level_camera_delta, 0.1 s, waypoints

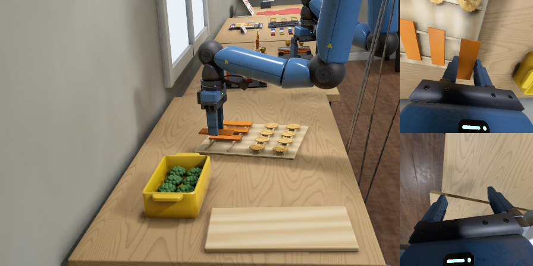R 367 408 1895, -7 99 10, -94 -4 -33, 94. L 11 494 1421, 0 100 0, -34 0 -94, 37. Base. Camera 568, -2 33 94, 100 7 0

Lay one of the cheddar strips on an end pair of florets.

R499500500500499501500 L463485408500500499498 B500500500
